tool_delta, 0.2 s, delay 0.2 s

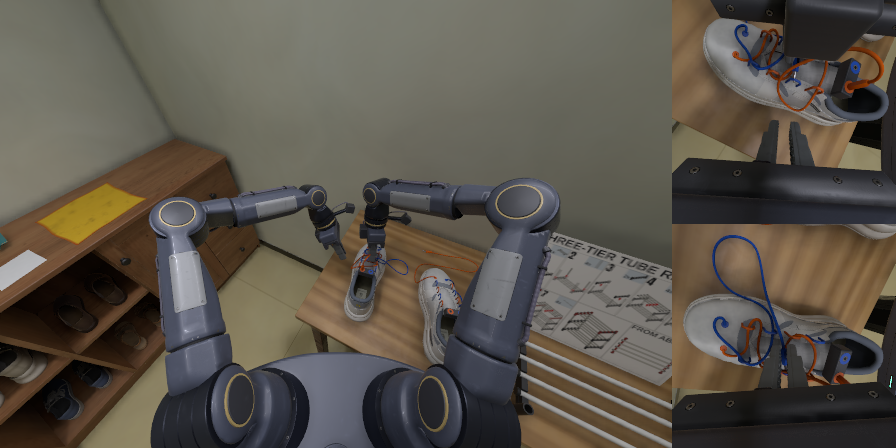R 116 617 402, 0 95 -30, -2 -30 -95, 7. L 20 620 412, 40 87 -28, -1 -30 -95, 13. Base. Head 0 49. Camera 1539, 0 75 66, 100 0 0

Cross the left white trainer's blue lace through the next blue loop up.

R490501506500483499493 L526508525500515500500 B500500500 E500500
